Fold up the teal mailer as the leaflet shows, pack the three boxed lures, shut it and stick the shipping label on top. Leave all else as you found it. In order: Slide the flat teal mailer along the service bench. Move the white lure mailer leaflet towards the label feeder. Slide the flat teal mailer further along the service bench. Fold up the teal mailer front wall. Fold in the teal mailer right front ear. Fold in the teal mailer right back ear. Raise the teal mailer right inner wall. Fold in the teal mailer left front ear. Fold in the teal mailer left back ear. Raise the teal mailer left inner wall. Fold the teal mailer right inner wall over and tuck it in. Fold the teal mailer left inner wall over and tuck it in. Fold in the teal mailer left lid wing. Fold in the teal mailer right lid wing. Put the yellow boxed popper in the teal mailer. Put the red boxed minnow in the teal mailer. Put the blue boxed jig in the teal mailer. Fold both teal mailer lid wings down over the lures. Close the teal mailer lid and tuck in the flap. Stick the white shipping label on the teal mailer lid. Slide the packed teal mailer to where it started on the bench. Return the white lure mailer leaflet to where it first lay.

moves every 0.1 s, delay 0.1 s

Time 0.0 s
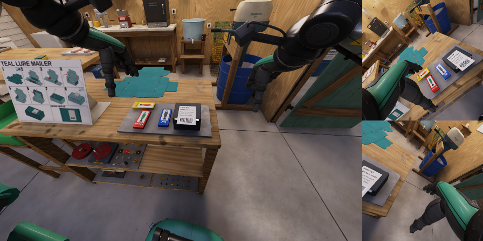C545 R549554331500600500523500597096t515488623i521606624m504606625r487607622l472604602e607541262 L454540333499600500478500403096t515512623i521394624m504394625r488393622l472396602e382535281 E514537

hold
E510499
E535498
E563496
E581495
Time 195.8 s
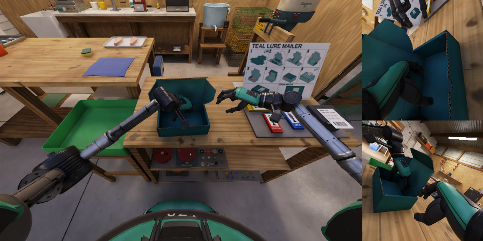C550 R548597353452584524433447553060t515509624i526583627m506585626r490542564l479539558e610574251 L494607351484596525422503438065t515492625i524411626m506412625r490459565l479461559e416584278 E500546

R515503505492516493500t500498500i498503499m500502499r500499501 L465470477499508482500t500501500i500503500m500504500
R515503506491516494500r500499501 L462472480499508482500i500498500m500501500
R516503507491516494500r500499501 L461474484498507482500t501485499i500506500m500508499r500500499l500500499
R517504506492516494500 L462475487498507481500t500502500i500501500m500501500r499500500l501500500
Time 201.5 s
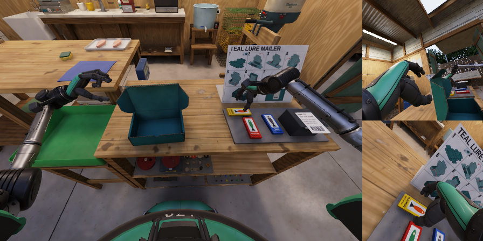C550 R570602366501600498492502600064t515507624i524586626m506587625r490540566l479539560e610565268 L421571348593536505469587462059t515490624i524416626m506416625r490460566l479461560e397580262 E497546

E435500
E458500
hold
hold
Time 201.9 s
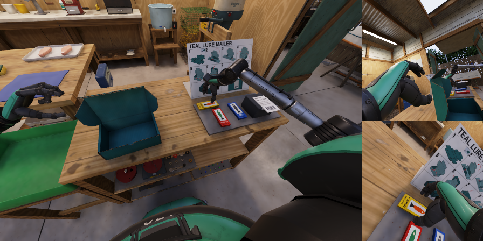C550 R534603380501600498467502595064t515507624i524586626m506587625r490540566l479539560e598565295 L394571325589536528479587455059t515490624i524416626m506416625r490460566l479461560e393580236 E482546

hold
hold
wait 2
R501518504500501500500
R502536507500502500500
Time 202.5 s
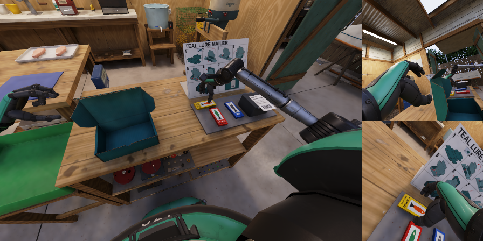C550 R533603380501600498467502594064t515507624i524586626m506587625r490540566l479539560e597565296 L394571324589536529479587455059t515490624i524416626m506416625r490460566l479461560e393580235 E482546

R501538505500502500500
R500527502
R500518500
R501512499
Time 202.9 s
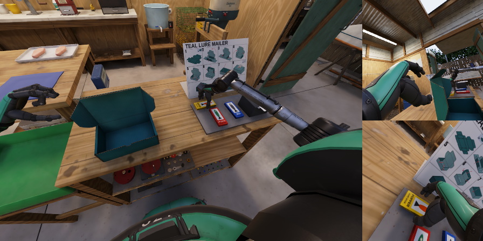C550 R533616382501600498469502595064t515507624i524586626m506587625r490540566l479539560e595569295 L394571324589536529479587455059t515490624i524416626m506416625r490460566l479461560e393580235 E482546

R500506499
R500502500
hold
Rt501503500i500498500m500497500
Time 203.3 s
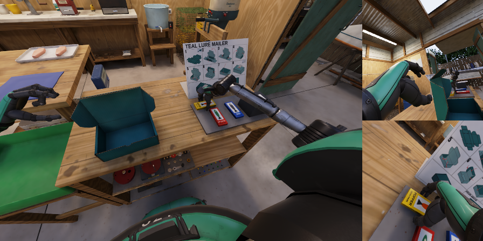C550 R533619382501600498469502595064t514507624i524586626m506587625r490540566l479539560e595570295 L394571324589536529479587455059t515490624i524416626m506416625r490460566l479461560e393580236 E482546

Rt501509500i500492500m500492500
Rt501512500i500489500m500488500
Rt500512500i500488500m500492500
Rt500511500i500500499m500501500
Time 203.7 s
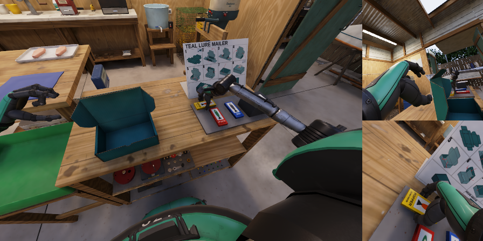C550 R533619383501600499469502595052t515513624i524580626m506582626r490540566l479539560e595570295 L394571324589536529479587455059t515490624i524416626m506416625r490460566l479461560e393580235 E482546

Rt500503499i500498499m500497499
Rt501513498i499492499m500492498r500500498l500501498
Rt502521496i499486499m500486497r500500497l501500497
Rt502522495i499486498r500500497l501500497
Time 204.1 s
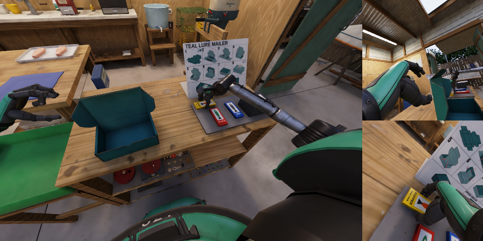C550 R533619383501600499469502595046t515519624i524579625m506582626r490540564l479539558e595570295 L394571324589536529479587455059t515490624i524416626m506416625r490460566l479461560e393580235 E482546

Rt502523494i499484497m500484496r500500497l501501497
Rt502522495r500500497l501500498
Ri498483497r500500497l500500498
Rr500500497l500500498
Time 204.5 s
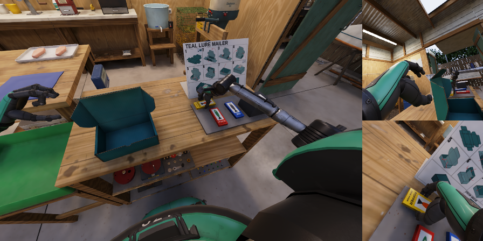C550 R533619383501600499469501595044t515521624i524579625m506581626r490540561l479539555e595570295 L394571324589536529479587455059t515490624i524416626m506416625r490460566l479461560e393580235 E482546

Rt502516497i498487499m500488498
Rt501506499i500496499m500496499r500500501l501500500
Rt500499500i500501500m500501500l500500502
Rt500499500i500501500m500501500
Rt500498500i500501500m500502500l500500501
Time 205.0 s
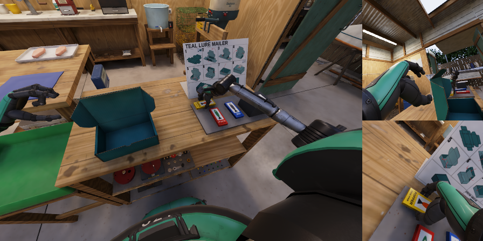C550 R533619383501600499469501595046t514520624i524581625m506582626r491540560l479540554e595570295 L394571324589536529479587455059t515490624i524416626m506416625r490460566l479461560e393580235 E482546

Rt500498500
Rt501502501i499498500m500498500r500500505l500499504
Rt502512499i499492500m500492499r500500503l500500503
Rt502521496i499488499m500488498r499501499l500501499
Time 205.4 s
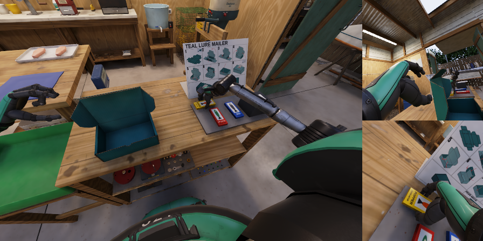C550 R533619383501600499469502595048t514520624i524582625m506583626r491540563l479539557e595570295 L394571324589536529479587455059t515490624i524416626m506416625r490460566l479461560e393580236 E482546

Rt503525493i499487498m500486496r500500497l501501497
Ri499486498m500485496r500500497
Rr500500497l501501498
Rl500500498
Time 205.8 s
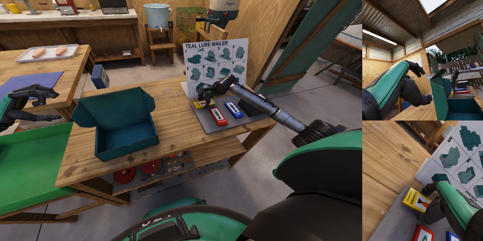C550 R533619383501600499469502595044t515522624i524581625m506582625r490540560l479540555e595570295 L394571324589536529479587455059t515490624i524416626m506416625r490460566l479461560e393580235 E482546

Rr500501497l500500498
hold
Rl500501498
R500497498r499501499
R500490499
R500477499
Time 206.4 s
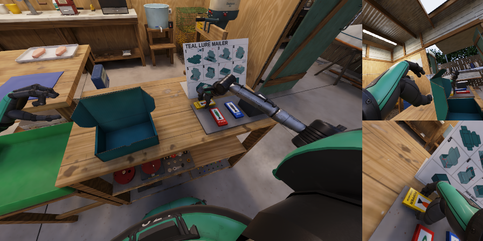C550 R533619382501600498469502595044t515523624i525581625m506582625r490542557l478541551e595570295 L394571324589536529479587455059t515490624i524416626m506416625r490460566l479461560e393580235 E482546

R498468497t502523494m499486497r500501499l500501499
R485474485
R470485471500499500500
R462491462
